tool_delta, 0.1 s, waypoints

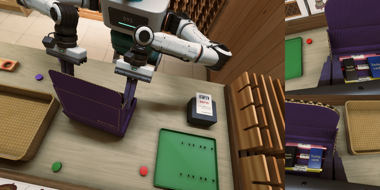R -255 527 314, -16 88 -44, -93 1 36, 2. L -19 527 237, -18 77 -61, -96 -1 27, 2. Base. Camera 1555, 7 88 47, 100 -8 0

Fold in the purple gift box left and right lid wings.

R479501507501520500498 L477499503499521500498 B500500500
